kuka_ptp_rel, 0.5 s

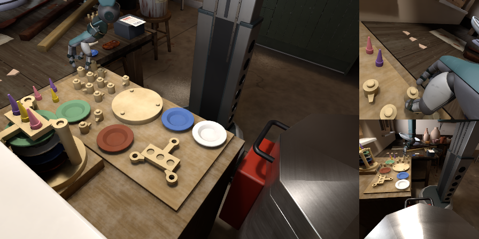R joints 42 83 95 -39 31, 474 -330 776, 31 14 -94, 40 -92 0, 24, tips 15 20 125, 15 74 125, 6 43 74. Torso joints 835. Camera 912 448 1294, -60 -40 -70, -60 80 5

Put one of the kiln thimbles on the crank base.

PTP_REL {A1 -0.28, A2 1.40, A3 -1.79, A4 0.35, A5 -0.15}
GRIP(15.5)
SET_thumb({thumb_x -0.1, thumb_y 6.2, thumb_z 0.1})
SET_index({index_x 0.1, index_y -5.1, index_z 0.0})
